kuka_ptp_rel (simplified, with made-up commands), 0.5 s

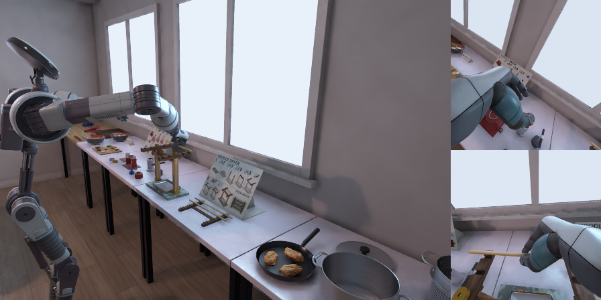R joints 119 42 -125 101 56 -25 109, 789 -76 1108, 7 59 -80, 99 -16 -3, 0, tips 22 44 153, 25 69 155, 9 56 78. L joints 72 97 -65 129 40 -36 126, 615 431 1231, 58 -58 -58, -70 -71 0, 47, tips 21 -24 153, 30 -91 155, 6 -91 154. Torso joints 549. Base. Camera -161 -1717 1577, 62 74 -26, 77 -63 3

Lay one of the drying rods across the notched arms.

R: PTP_REL {A1 -2.54, A2 0.30, A3 1.25, A4 -0.37, A5 -2.93, A6 -0.32, A7 1.36}
L: GRIP(46.3)
